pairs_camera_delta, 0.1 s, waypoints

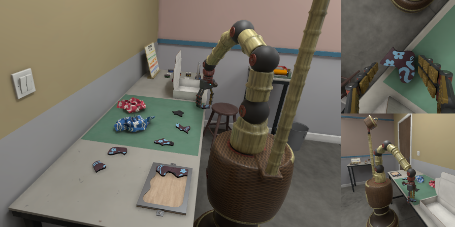R 236 -66 1628, -5 90 43, -84 20 -51, 93. Base. Camera 653, 5 -90 -43

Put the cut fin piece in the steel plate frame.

position x=+0 y=+0 z=+0 rotation rx=+0.1 ry=+0.3 rz=+0.6 grip=-17 | base forward=+0 left=-1 turn_left=+0.0
